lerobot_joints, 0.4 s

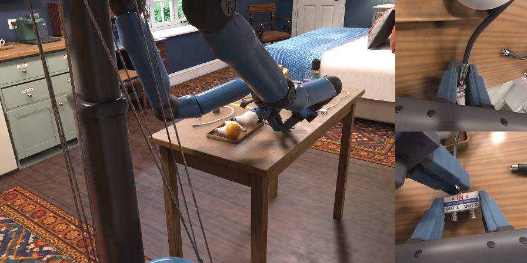R joints -12 40 47 40 -93 82, 597 35 32, -21 61 -77, 94 33 0, 54. L joints -19 9 98 -8 -76 -55, 580 73 24, 52 -4 -86, 83 28 49, 17. Torso joints 628. Base. Camera -383 -887 559, 49 78 -38, 84 -55 -5
{"right_j1.pos": -11.6, "right_j2.pos": 40.1, "right_j3.pos": 46.6, "right_j4.pos": 39.6, "right_j5.pos": -92.5, "right_j6.pos": 82.1, "right_grip.pos": 57, "left_j1.pos": -19.3, "left_j2.pos": 8.9, "left_j3.pos": 97.7, "left_j4.pos": -8.1, "left_j5.pos": -76.5, "left_j6.pos": -54.9, "left_grip.pos": 19, "t1.pos": 628.0, "forward.pos": 0.0, "left.pos": 0.0, "turn_left.pos": 0.0}

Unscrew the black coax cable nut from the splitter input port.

{"right_j1.pos": -11.6, "right_j2.pos": 40.0, "right_j3.pos": 46.9, "right_j4.pos": 39.6, "right_j5.pos": -92.6, "right_j6.pos": 82.2, "right_grip.pos": 47, "left_j1.pos": -15.3, "left_j2.pos": 15.6, "left_j3.pos": 92.4, "left_j4.pos": 1.1, "left_j5.pos": -88.5, "left_j6.pos": -57.1, "left_grip.pos": 8, "t1.pos": 628.1, "forward.pos": 0.1, "left.pos": 0.0, "turn_left.pos": 0.0}
